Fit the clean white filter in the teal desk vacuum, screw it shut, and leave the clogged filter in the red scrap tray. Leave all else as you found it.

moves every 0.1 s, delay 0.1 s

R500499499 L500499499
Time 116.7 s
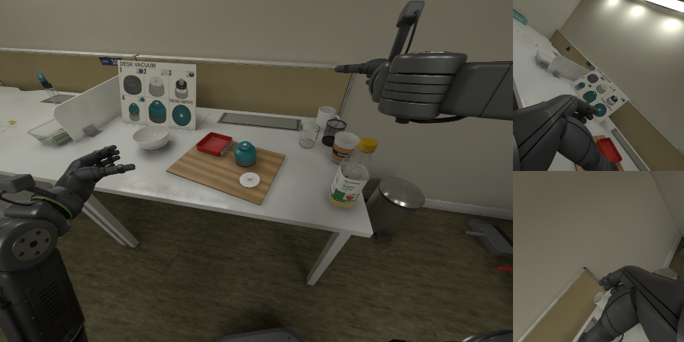C544 R558528357459519589591514538080t513490603i518589604m503590605r489590602l476588586e615516269 L429564326565511575575496435080t513510603i518411604m503411605r489410602l476412586e422623239

R500498499 L500498499
R500494499e500495500 L500494499e500495500
R500488499e500488501 L500489499e500489500
R499481498e500481501 L500482499e501482499
R500475498e500476501 L500476499e500476500
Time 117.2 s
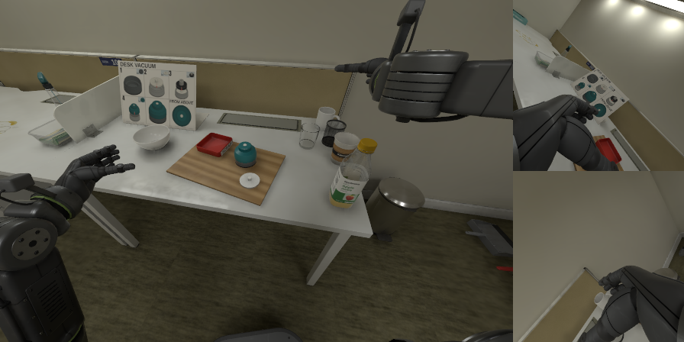C544 R558528357459519589591514538080t513490603i518589604m503590605r489590602l476588586e615515269 L429564326565511575575496435080t513510603i518411604m503411605r489410602l476412586e422622239

R499470498e499472500 L500470499e499472503
R500466499e499470500 L500466499e497470506
R500467499e499471500 L500467499e498471504
R500468499e499471500 L499468499e498471503
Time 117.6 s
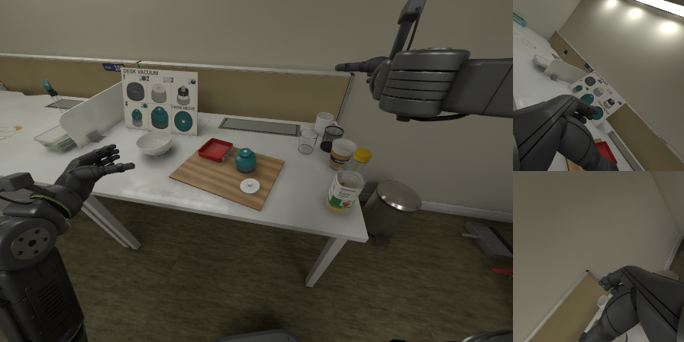C544 R558527357459519589591514538080t513490603i518589604m503590605r489590602l476588586e615514269 L429563326565511575575496435080t513510603i518411604m503411605r489410602l476412586e421621240

R500470499e500472500 L499470499e499471501
R500472499e500472501 L500472499e500472499
R500472499e500472501 L500473499e501472499
R500472499e500472501 L500472499e501472499
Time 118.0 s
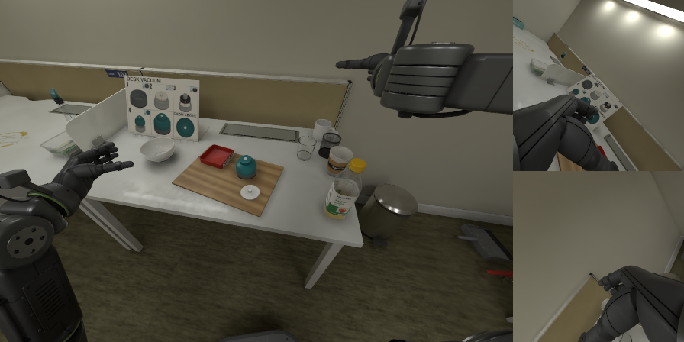C544 R558526357459519589591514539080t513490603i518589604m503590605r489590602l476588586e615515269 L429562326565511575575496435080t513510603i518411604m503411605r489410602l476412586e421622240

R500471499e499471500 L500471498e501472500
R500470498e499471500 L500470498e500472501
R500472498e499472500 L500472499e500473500
R500472498e500473501 L500472499e500473500
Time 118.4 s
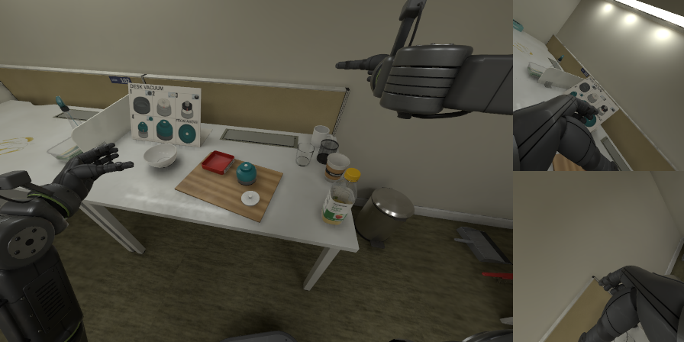C544 R558526357459519589591514538080t513490603i518589604m503590605r489590602l476588586e615515269 L429562326565511575575496435080t513510603i518411604m503411605r489410602l476412586e421623240

R500473499e500473501 L500473499e500473499
R499472499e499472501 L500472499e500472500
R499472499e499472501 L500473499e501473499
R499471499e499472501 L499472499e500472501
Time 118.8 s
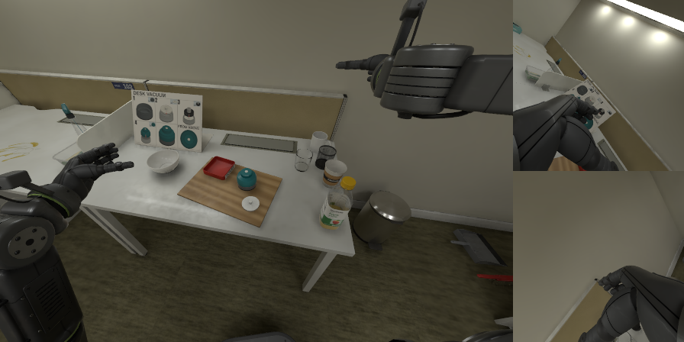C544 R558527357459519589591514538080t513490603i518589604m503590605r489590602l476588586e615515269 L429562326565511575575496435080t513510603i518411604m503411605r489410602l476412586e421623240

R500473499e500473501 L499473499e501473500
R500472499e500472500 L500472499e500473500
R500474498e500473500 L500473499e501473499
R500476498e500473501 L500477498e503474495
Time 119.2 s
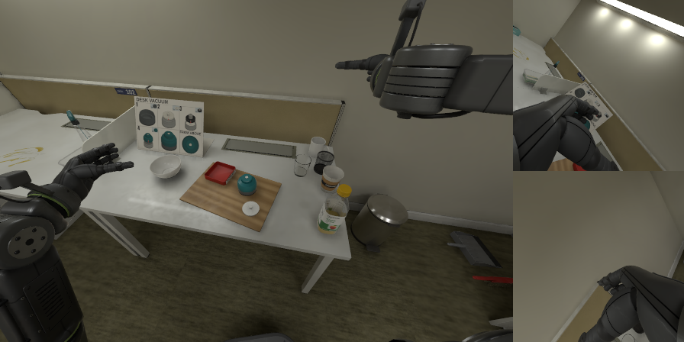C544 R558527357459519589591514538080t513490603i518589604m503590605r489590602l476588586e615514269 L429562326565511575575496435080t513510603i518411604m503411605r489410602l476412586e421621240

R500482498e500479501 L500483498e504480494
Re500486501 L500490498e503487496
hold
hold
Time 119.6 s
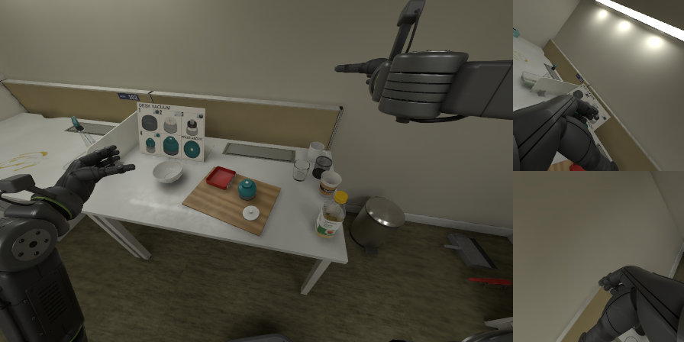C544 R558528357460519589591514538080t513490603i518589604m503590605r489590602l476588586e615516269 L429564326565511575575496435080t513510603i518411604m503411605r489410602l476412586e422623238

hold
B501501500
B506506500
L499499499 B515515500
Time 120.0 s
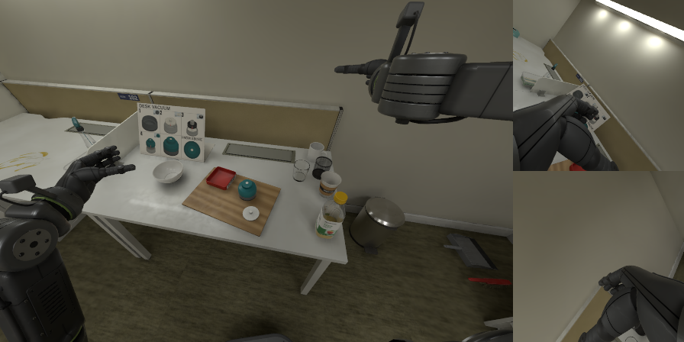C544 R558528357459519589591514538080t513490603i518589604m503590605r489590602l476588586e615515269 L429564326565511575575496435080t513510603i518411604m503411605r489410602l476412586e422623238

L497500501 B525526500
B533535500
B540541500
R496499502 B544545500
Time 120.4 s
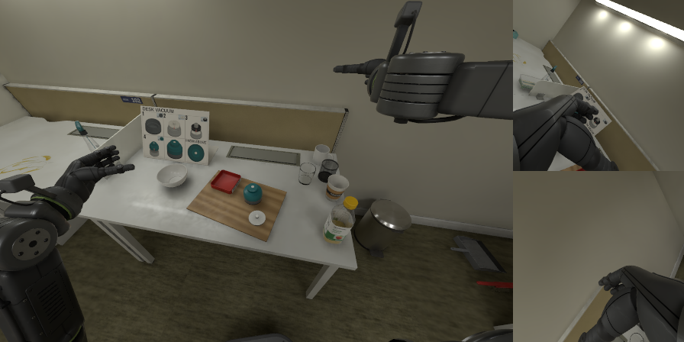C544 R557528357459519589591514539080t513490603i518589604m503590605r489590602l476588586e613515270 L428564327565511575576496435080t513510603i518411604m503411605r489410602l476412586e420623239

B546548500
B546548500
B544545500
B539540500
